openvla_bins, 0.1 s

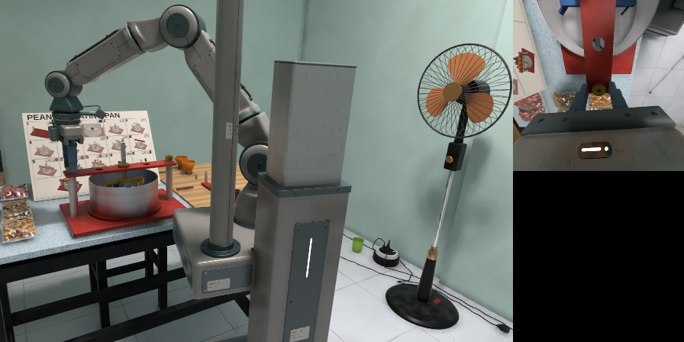R -519 -14 1028, -7 96 29, 64 26 -72, 38. Base. Camera 489, 7 -95 -29

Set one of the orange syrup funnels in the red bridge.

129 125 127 128 128 128 89 128 128 128
